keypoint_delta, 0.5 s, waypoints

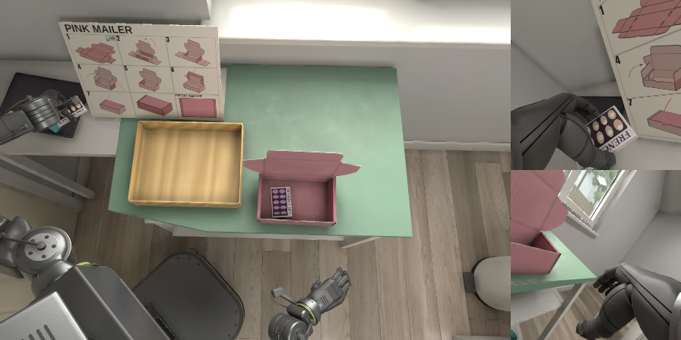R 189 980 -7, 28 89 36, 80 -43 43, 55, tips 13 6 104, 17 73 105, 4 74 106, -11 74 102, -23 74 92. L -548 933 459, 7 99 8, 61 2 -79, 53, tips 12 -5 105, 20 -70 105, 5 -71 104, -9 -35 48, -18 -34 43. Base. Camera 1829, 0 96 28, 100 0 0

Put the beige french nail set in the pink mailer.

R500500500504498502497502498t500500500i500499500m500500500l499500499 L679497464442500482544502483t501478498i499510499m500511498r500500500l500500500 B500500500
